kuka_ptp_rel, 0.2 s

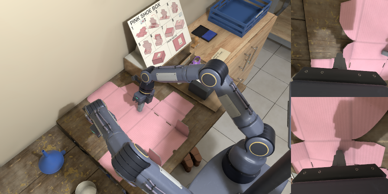R joints -16 57 -12 67 9 58 4, 598 -52 16, 1 31 -95, 0 -95 -31, 0. L joints -1 48 8 66 -22 68 15, 595 166 62, 0 -11 -99, 1 -99 11, 0. Torso joints 488. Base. Camera 81 467 1124, 40 -43 -81, -73 -68 0

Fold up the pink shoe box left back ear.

R: GRIP(0.2)
L: PTP_REL {A1 1.20, A2 0.36, A3 3.16, A4 -0.02, A5 4.45, A6 -1.25, A7 -1.13}
L: GRIP(0.2)
